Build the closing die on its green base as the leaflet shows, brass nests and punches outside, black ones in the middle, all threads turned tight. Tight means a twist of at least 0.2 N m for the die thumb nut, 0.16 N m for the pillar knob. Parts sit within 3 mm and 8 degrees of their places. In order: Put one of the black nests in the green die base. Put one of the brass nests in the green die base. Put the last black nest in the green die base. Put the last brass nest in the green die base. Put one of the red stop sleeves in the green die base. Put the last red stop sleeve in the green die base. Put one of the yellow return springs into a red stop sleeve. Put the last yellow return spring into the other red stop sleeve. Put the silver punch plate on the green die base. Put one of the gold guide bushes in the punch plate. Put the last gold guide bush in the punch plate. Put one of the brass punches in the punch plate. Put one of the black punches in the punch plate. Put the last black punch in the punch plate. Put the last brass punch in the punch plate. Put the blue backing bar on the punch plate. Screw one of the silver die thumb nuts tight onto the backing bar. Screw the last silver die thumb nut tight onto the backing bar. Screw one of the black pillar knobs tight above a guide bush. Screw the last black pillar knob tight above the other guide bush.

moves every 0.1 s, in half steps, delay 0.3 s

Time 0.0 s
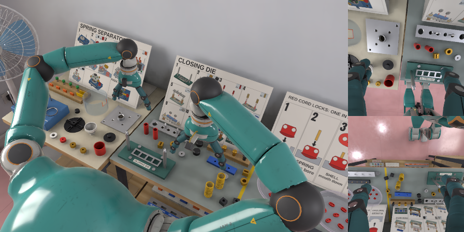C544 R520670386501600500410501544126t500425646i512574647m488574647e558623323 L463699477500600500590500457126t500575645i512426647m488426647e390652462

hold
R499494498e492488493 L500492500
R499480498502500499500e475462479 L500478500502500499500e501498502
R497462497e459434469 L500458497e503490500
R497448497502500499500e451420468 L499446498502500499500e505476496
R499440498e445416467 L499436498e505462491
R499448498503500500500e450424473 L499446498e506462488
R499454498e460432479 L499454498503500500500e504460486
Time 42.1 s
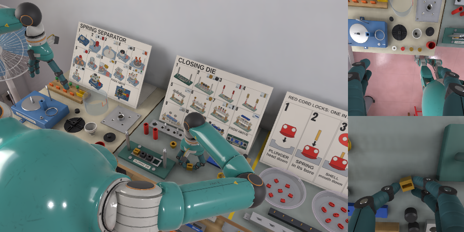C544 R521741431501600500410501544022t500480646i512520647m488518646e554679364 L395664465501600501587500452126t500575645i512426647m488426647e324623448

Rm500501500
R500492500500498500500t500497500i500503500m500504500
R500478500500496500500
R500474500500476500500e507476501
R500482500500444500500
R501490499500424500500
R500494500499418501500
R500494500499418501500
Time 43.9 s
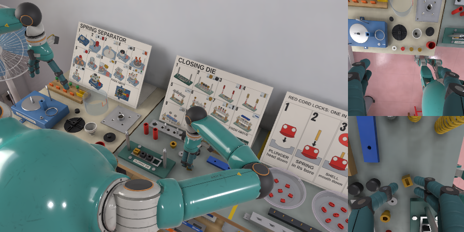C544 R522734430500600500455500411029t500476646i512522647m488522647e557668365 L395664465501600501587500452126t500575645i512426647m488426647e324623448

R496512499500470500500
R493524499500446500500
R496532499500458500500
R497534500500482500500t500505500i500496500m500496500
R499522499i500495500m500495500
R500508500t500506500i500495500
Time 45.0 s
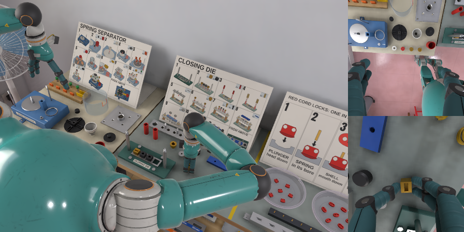C544 R520741430500600500483500402018t500482646i512518647m488518647e556671366 L395664465501600501587500452126t500575645i512426647m488426647e324623448

Rt500512495i500492497m500492497
hold
Rt500511496i500491497m500491497
hold
hold
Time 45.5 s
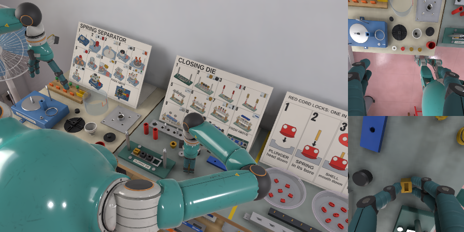C544 R520741430500600500483500402015t500484645i512517647m488517647e556671366 L395664465501600501587500452126t500575645i512426647m488426647e324623448

R500476500500492500500
R500450500500482500500
R496420502500460500500
R489404500499436501500
R483402501499422501500
R476412502500416500500
R470422505500416500500
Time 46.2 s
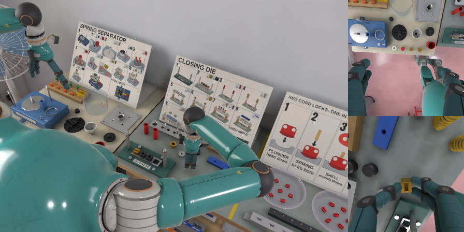C544 R520731430500600501498501400015t500484645i512517647m488517647e557666366 L395664465501600501587500452126t500575645i512426647m488426647e324623448

R463430507500416500500
R453440506500414500500e488466533
R446452504499414499500e484472537
R441462507499414499500e479482543
R437470509500414500500e475488545
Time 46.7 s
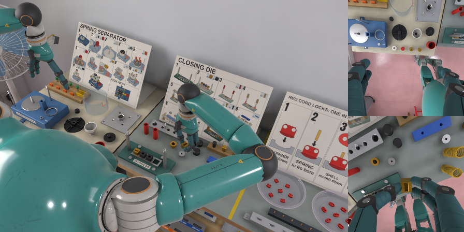C544 R513708431500600501568501426015t500484645i512517647m488517647e556654370 L395664465500600501588500452126t500575645i512426647m488426647e324623448

R435484508499418501500
R437498506499420501500
R449528507500420500500
R465556505500420500500
R479578502499418501500
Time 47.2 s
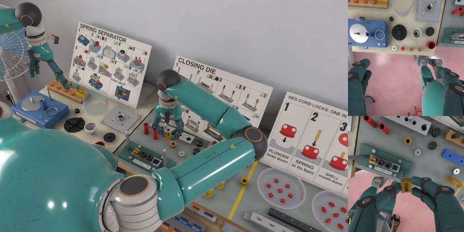C544 R497698433500600500600500497015t500484645i512517647m488517647e550649382 L395664465500600501587500452126t500575645i512426647m488426647e324623448

R489592500501416501500
R494604500501422501500
R496602502500436500500
R497586500500462500500
R500558500
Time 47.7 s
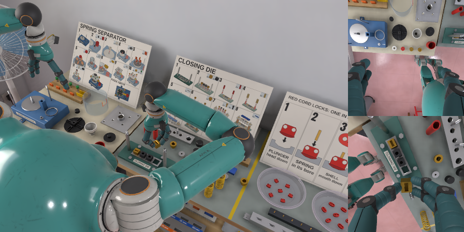C544 R488714434499600500574501568015t500484645i512517647m488517647e546659387 L395664465500600501587500452126t500575645i512426647m488426647e324623448

R500530500
hold
hold
hold
R501504499504500498500
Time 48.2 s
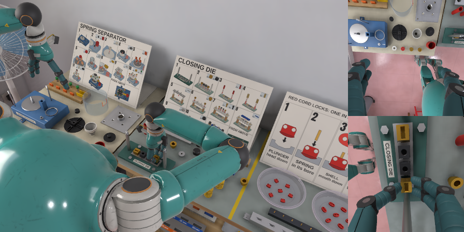C544 R487734434499600500550501587015t500484645i512517647m488517647e544669386 L395664465501600501587500452126t500575645i512426647m488426647e324623448

R500510497507500498500
R500514497
R500514500
hold
hold
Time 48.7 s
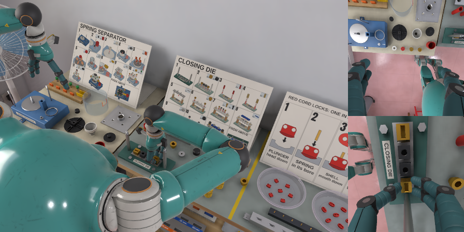C544 R487735434500600503550497586015t500484645i512517647m488517647e545669386 L395664465501600501587500452126t500575645i512426647m488426647e324623448

R500500500
hold
Rt500508497i500493497m500493497
Rt500503499i500498499m500498499
Rt500499500i500501500m500501500
Rt500498500i500502500m500502500
Rt500497500i500503500m500503500
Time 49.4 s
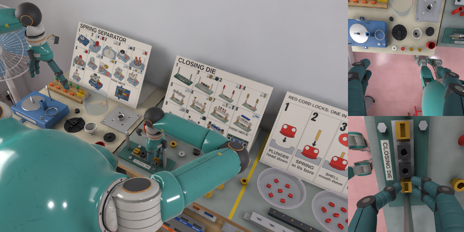C544 R487737434500600503550497586015t500484645i512517647m488517647e545670385 L395664465501600501587500452126t500575645i512426647m488426647e324623448

Rt500496500i500504500m500504500
hold
Rt500497500i500502500m500502500
hold
hold
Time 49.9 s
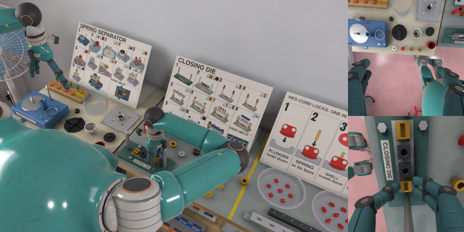C544 R487737434500600503550497586021t500481646i512519647m488519647e545670385 L395664465501600501587500452126t500575645i512426647m488426647e324623448

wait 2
R499480501t500501500i500499500m500499500
R499460507
R498450531
R498454561497500500500
R494468591
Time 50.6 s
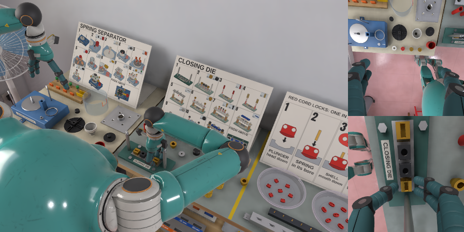C544 R487735434500600503550497586027t500478646i512522647m488522647e545670386 L395664465500600501587500452126t500575645i512426647m488426647e324623448

R493484606497500500500
R493496606
R495502599499498499500
R497510574
R497514547
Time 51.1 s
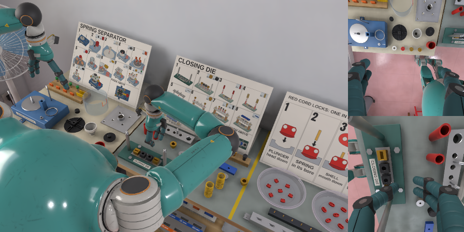C544 R486726452500600501550499586025t500479646i512521647m488521647e536664396 L395664465500600501588500452126t500575645i512426647m488426647e324623448

R501510523
hold
hold
hold
R499516501500502500500
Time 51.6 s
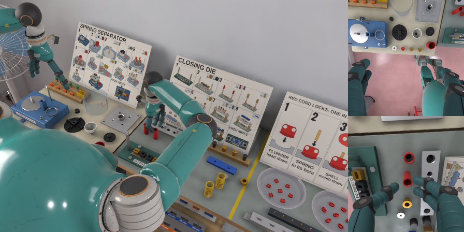C544 R485728469500600500550500587025t500479646i512521647m488521647e523663406 L395664465500600501587500452126t500575645i512426647m488426647e324623448

R497530500
R499536499
R501530499
R500518500
hold
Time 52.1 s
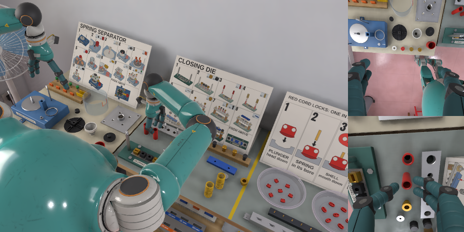C544 R485731469500600500550500587025t500479646i512521647m488521647e523665406 L395664465501600501587500452126t500575645i512426647m488426647e324623448

hold
Rt500505500i500496500m500496500
Rt500506500i500495500m500495500
Ri500495500m500495500
Rt500506500i500495500m500495500
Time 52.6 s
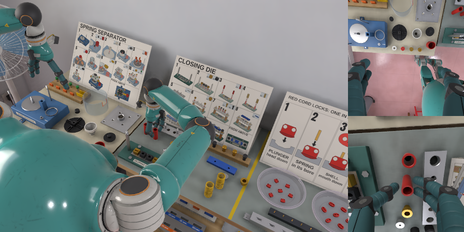C544 R485735469500600500550500586025t500479646i512521647m488521647e522667406 L395664465501600501587500452126t500575645i512426647m488426647e324623448

Rt500506500i500495500m500495500
Rt500501500i500494500m500499500
Rt500504498i500497499m500497499
Rt500508496i500495497m500494497
Rt500511495i500494497m500492497
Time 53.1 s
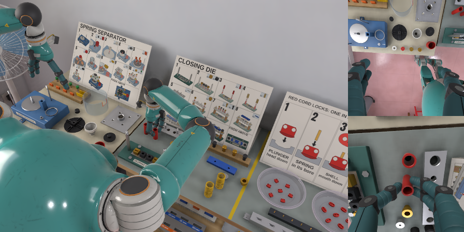C544 R485735469500600500550500586013t500485647i512515647m488516647e522667406 L395664465501600501588500452126t500575645i512426647m488426647e324623448

Rt500509497i500495498m500493498
Rt500508497
Ri500495498m500493497
hold
Ri500494498
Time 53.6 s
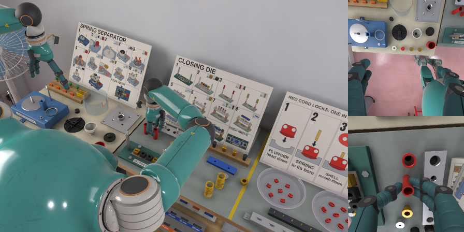C544 R485735469500600500550500586011t500486645i512514647m488515647e522667406 L395664465501600501587500452126t500575645i512426647m488426647e324623448

Rt500509497
R500496500m500492498
R500480500t500509496
R500456500m500492497
R497426497i500493498m500491497
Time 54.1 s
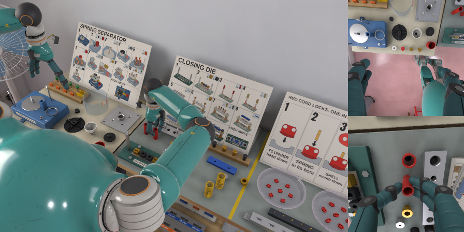C544 R485735469500600500550500586011t500486646i512514646m488515646e522667406 L395664465501600501587500452126t500575645i512426647m488426647e324623448

R494406495t500509496i500493497
R486396489
R477398484t500510496
R467414477
R459434470
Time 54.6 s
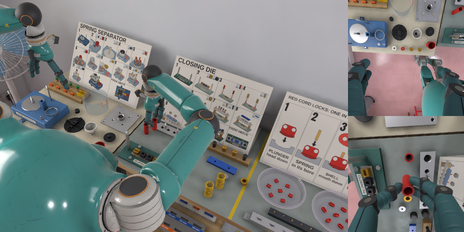C544 R484717468500600500550499586011t500487645i512514646m488515647e525659406 L395664465501600501587500452126t500575645i512426647m488426647e324623448

R448458462
R439478457
R429494450
R428504448
R444514461
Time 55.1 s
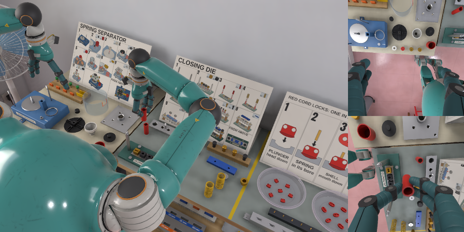C544 R475700462500600501550499586011t500487645i512514646m488515647e524648407 L395664465501600501588500452126t500575645i512426647m488426647e324623448

R467518477
R486514489
Rm500490496
hold
hold
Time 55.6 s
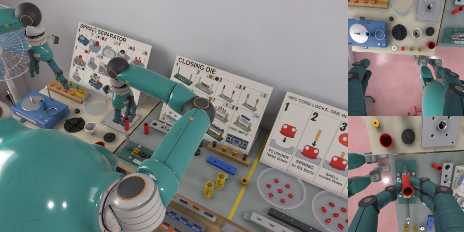C544 R459701450500600500550500586011t500487645i512514646m488515647e520650409 L395664465501600501587500452126t500575645i512426647m488426647e324623448

R500506500
R499514499501500499500
R499516499
R499514499501500499500
R500516500500500497500
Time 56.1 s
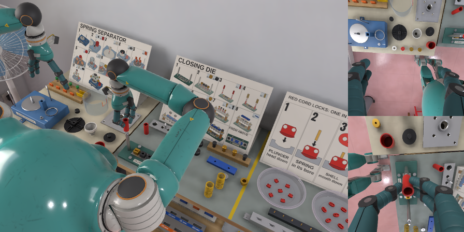C544 R459702450500600500550500586011t500487645i512514646m488515647e520650409 L395664465501600501587500452126t500575645i512426647m488426647e324623448

R500516500500500497500
R500520500501500496500
R500526500
R500536500
R500546500501500499500
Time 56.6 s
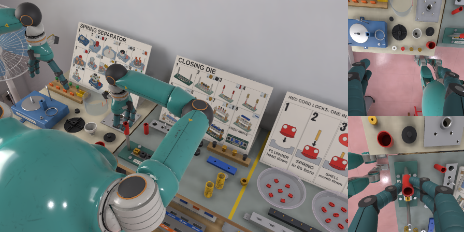C544 R458706450502600501550498586011t500487645i512514646m488515647e520652409 L395664465501600501587500452126t500575645i512426647m488426647e324623448

R500552500
R500552503
R500552503
R501552501
R501546501
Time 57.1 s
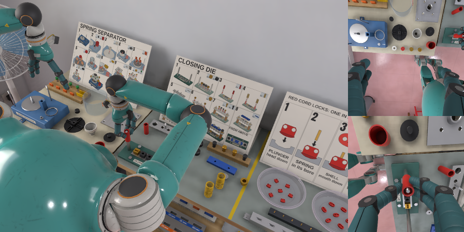C544 R458718450504600502550496586011t500487645i512514646m488515647e519657409 L395664465501600501587500452126t500575645i512426647m488426647e324623448

R500536500
R499526501
R501518501
R501508501
hold
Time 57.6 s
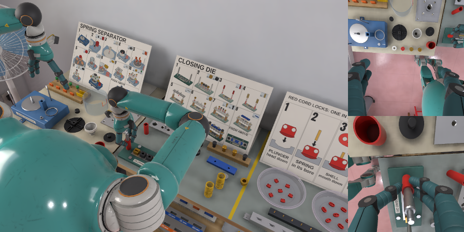C544 R458730450504600502550496586010t500486645i512513646m488515646e518664409 L395664465501600501587500452126t500575645i512426647m488426647e324623448

hold
Rt500505498i500497499m500495498
Rt500501500i500500501m500499500
Rt500499500i500502500m500502500
Rt500498500i500503500m500503500
Rt500497500i500504500m500504500
Rt500496500i500504500m500504500
Ri500502500m500502500
Rt500497500i500501500
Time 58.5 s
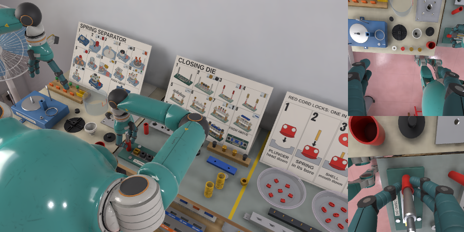C544 R458732450504600502550496586014t500484646i512515646m488517647e518665408 L395664465501600501588500452126t500575645i512426647m488426647e324623448

Ri500501500
hold
Ri500501500
Ri500501500
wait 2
R500478500t500499500i500501500m500501500e500496500
R500450500
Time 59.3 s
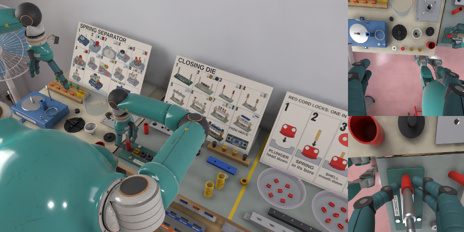C544 R458732450504600502550496586023t500479646i512519646m488520647e518665408 L395664465501600501587500452126t500575645i512426647m488426647e324623448

R502422504i500501500
R504406507
R512416519499500501500
R522442535497500503500
R536474558
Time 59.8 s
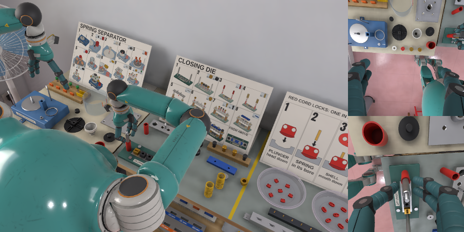C544 R459719451504600502550496586025t500478646i512520646m488520647e519661409 L395664465501600501588500452126t500575645i512426647m488426647e324623448

R546500576499500501500
R548524578500500503500
R546540571500498503500
R537558557500498503500
R527568542
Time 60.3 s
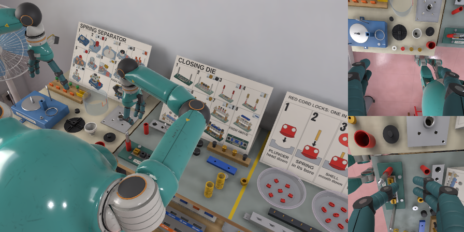C544 R467710465502600500550499586025t500478646i512520646m488521647e518653410 L395664465500600501588500452126t500575645i512426647m488426647e324623448

R513566524
R506552511
R503530503500500500500
hold
hold
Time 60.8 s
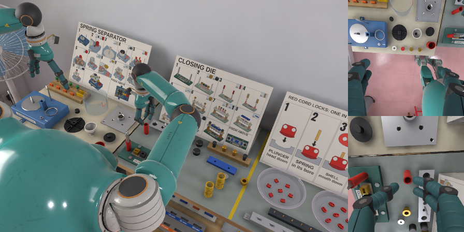C544 R475726476500600499550500587025t500478646i512521646m488521647e511660412 L395664465500600501587500452126t500575645i512426647m488426647e324623448

hold
R500514500
R500528500501502501500
R500534500
R500528500
R500516500
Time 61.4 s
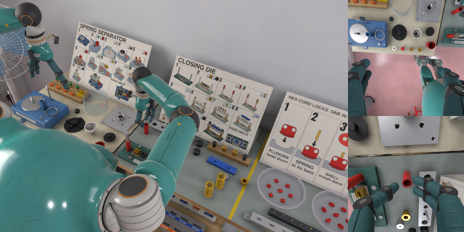C544 R475729476500600499550500587025t500478646i512521646m488521647e511662412 L395664465501600501587500452126t500575645i512426647m488426647e324623448

R500506500
hold
Rt500505500i500496500m500495500
Rt500506500i500495500
Rt500506500m500495500
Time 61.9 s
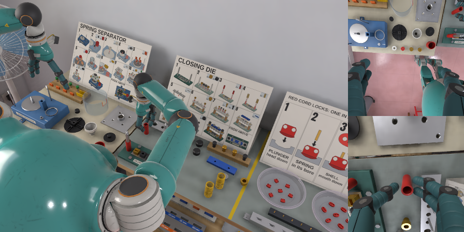C544 R475735476500600500550500586025t500478646i512521646m488521647e510666412 L395664465501600501587500452126t500575645i512426647m488426647e324623448

Rt500506500i500495500m500495500
Rt500506500i500495500m500494500
Rt500501499i500495500m500499499
Rt500504498i500498499m500497498
Rt500509496i500496498m500494497
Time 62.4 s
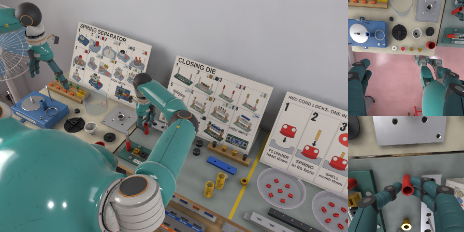C544 R475735476500600500550500586014t500484646i512516647m488516647e510666412 L395664465501600501587500452126t500575645i512426647m488426647e324623448

Rt500513495i500493497m500491497
hold
Ri500492497m500491497
Rm500490497
hold
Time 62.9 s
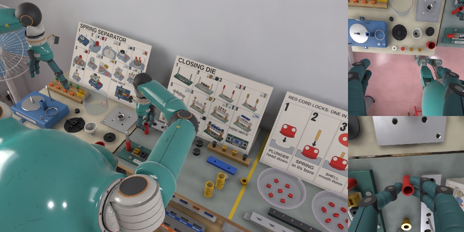C544 R475735476500600500550500586011t500486646i512514647m488515647e510666412 L395664465501600501587500452126t500575645i512426647m488426647e324623448

hold
R500476500
R500450497
R501422493
R505406486
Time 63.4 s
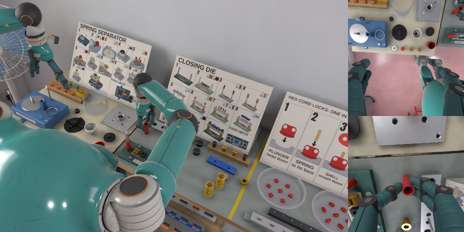C544 R475735476500600500550500586011t500487646i512514647m488515647e510666412 L395664465501600501587500452126t500575645i512426647m488426647e324623448

R511400477
R516410466
R520424453e550470476
R525438441
R530456430
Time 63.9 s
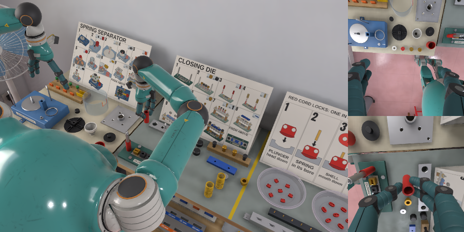C544 R476712473500600501550500586011t500487646i512514647m488515647e516655410 L395664465501600501587500452126t500575645i512426647m488426647e324623448

R536470421500498500500
R541488407
R545498397
R548504394
R544508404
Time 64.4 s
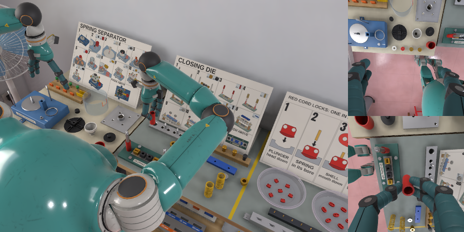C544 R484698454500600502549499587011t500487646i512514647m488515647e533648401 L395664465501600501587500452126t500575645i512426647m488426647e324623448

R532516428
R520520456
R508514480
hold
hold
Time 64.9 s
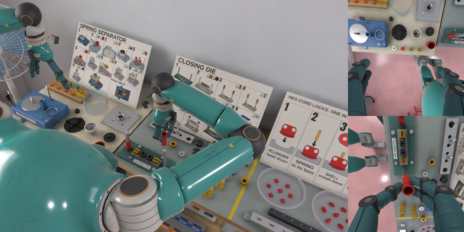C544 R495701430500600502549499587011t500487646i512514647m488515647e550650382 L395664465501600501587500452126t500575645i512426647m488426647e324623448

hold
R499506499
R499512499
R499516499
R500516500501500499500
R500516500
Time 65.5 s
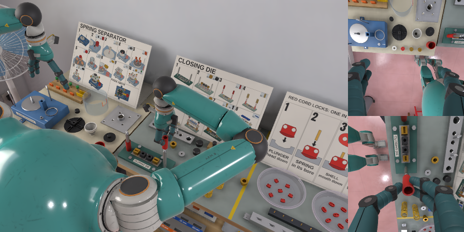C544 R496702429500600501549499587011t500487646i512514647m488515647e552651380 L395664465501600501588500452126t500575645i512426647m488426647e324623448

R500516500
R500520500501500499500
R500526500504500498500
R500536500
R501546499
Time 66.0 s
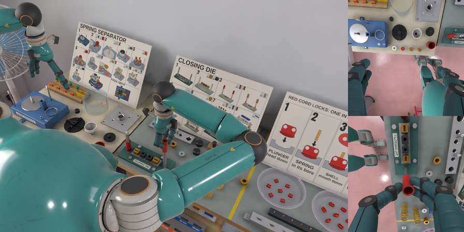C544 R495706429500600501549499587011t500487646i512514647m488515647e552653380 L395664465501600501587500452126t500575645i512426647m488426647e324623448

R500550500
R500552500
R500554500
R500552500
R500546500
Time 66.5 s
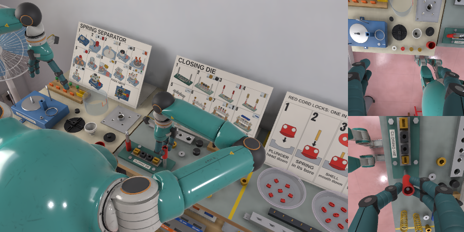C544 R495717429501600503549497587011t500487646i512514646m488515647e552659379 L395664465501600501587500452126t500575645i512426647m488426647e324623448

R500536500
R500526500
R500516500
R500508500
hold
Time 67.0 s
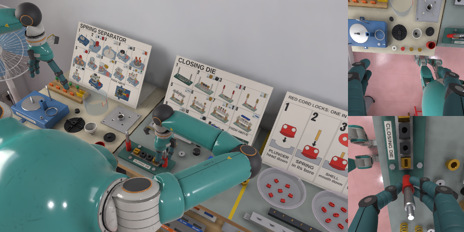C544 R495729429501600503549497587011t500487646i512514646m488515647e551666378 L395664465501600501587500452126t500575645i512426647m488426647e324623448

hold
Rt500505498i500496498m500495498
Rt500499500i500499500m500499500
Rt500499500i500502500m500502500
Rt500498500i500503500m500503500
Rt500497500i500504500m500504500
Rt500494500i500505500m500505500
Rt500495500m500503500
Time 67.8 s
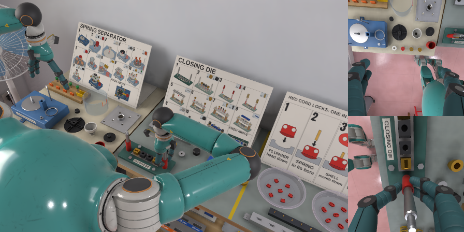C544 R495731429501600503549497587013t500485646i512515646m488516647e551667378 L395664465501600501588500452126t500575645i512426647m488426647e324623448

Rt500497500i500502500m500501500
hold
hold
hold
hold
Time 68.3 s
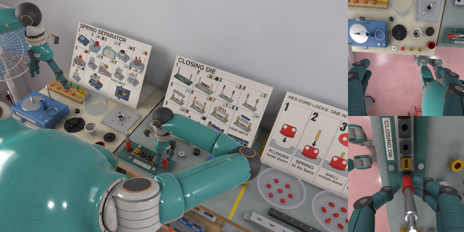C544 R495732429501600503549497587024t500479646i512520646m488520647e551667378 L395664465501600501587500452126t500575645i512426647m488426647e324623448

R500476500t500495499i500505500m500505499
R500450500
R503420500t500495500m500504500
R506404497499496499500
R511408497497494500500
R521426492499494501500
R542458485499494501500
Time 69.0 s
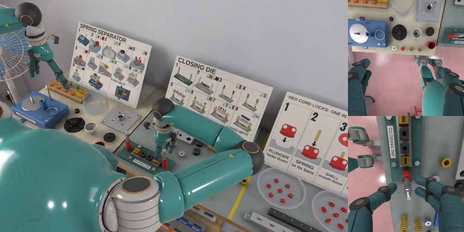C544 R496719428501600504549496587033t500474645i512525646m488525646e552662378 L395664465501600501587500452126t500575645i512426647m488426647e324623448

R564484475497492500500
R588500468497490500500
R608500461499488501500
R616500455499486501500
R616500455499486499500
